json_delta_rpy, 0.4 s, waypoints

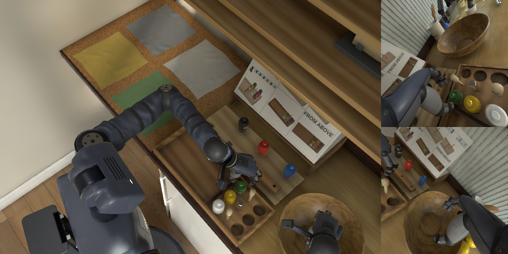R 574 -275 203, 0 0 -100, 87 50 0, 69, tips 15 5 124, 24 89 125, 6 89 126, -10 40 66, -21 39 59. L 489 -17 129, 0 0 -100, -88 48 0, 48, tips 15 -15 124, 24 -78 125, 6 -78 125, -10 -40 66, -21 -39 60. Base. Camera 113 -374 1332, 22 45 -87, 90 -44 0

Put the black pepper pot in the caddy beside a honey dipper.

{"right": {"grip": 0.73, "thumb": {"thumb_x": 0.1, "thumb_y": -0.1, "thumb_z": 0.0}, "index": {"index_x": -0.1, "index_y": -0.7, "index_z": 0.0}, "middle": {"middle_x": -0.1, "middle_y": -0.5, "middle_z": 0.0}, "ring": {"ring_x": -0.1, "ring_y": 0.1, "ring_z": -0.7}, "little": {"little_x": 0.4, "little_y": 0.1, "little_z": 0.1}}, "left": {"position": {"x": 0.6, "y": 0.1, "z": 16.2}, "rotation": {"roll": 0.0, "pitch": 0.1, "yaw": 0.0}, "thumb": {"thumb_x": 0.1, "thumb_y": 0.2, "thumb_z": 0.0}, "index": {"index_x": 0.0, "index_y": -0.2, "index_z": 0.0}, "middle": {"middle_x": 0.0, "middle_y": -0.1, "middle_z": 0.0}, "ring": {"ring_x": -0.1, "ring_y": -0.1, "ring_z": -0.8}, "little": {"little_x": 0.4, "little_y": 0.0, "little_z": 0.1}}}
